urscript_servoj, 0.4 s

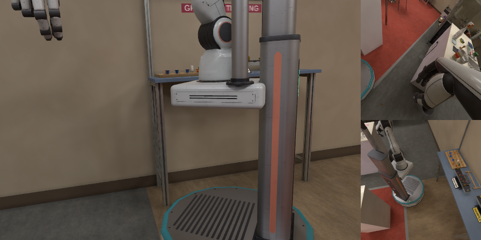R joints -52 21 80 -1 89 -110, 348 501 1031, 12 -16 -98, -63 75 -20, 32, tips 21 40 176, 34 93 177, 9 93 178, -14 58 94, -30 55 85. Torso joints 451. Base. Camera -241 1014 934, 41 -88 -21, -91 -41 -5
servoj([-0.9057, 0.3747, 1.3922, -0.0093, 1.5564, -1.9178])
rq_move(195)
set_thumb([0.021, 0.040, 0.176])
set_index([0.034, 0.093, 0.177])
set_middle([0.009, 0.093, 0.178])
set_ring([-0.014, 0.058, 0.094])
set_little([-0.030, 0.055, 0.085])
set_torso([0.451])
set_base([0.000, 0.000, 0.0000])

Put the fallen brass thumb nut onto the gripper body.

servoj([-0.9046, 0.3716, 1.3868, -0.0142, 1.5664, -1.9191])
rq_move(194)
set_torso([0.418])
set_base([0.000, 0.000, 0.0005])
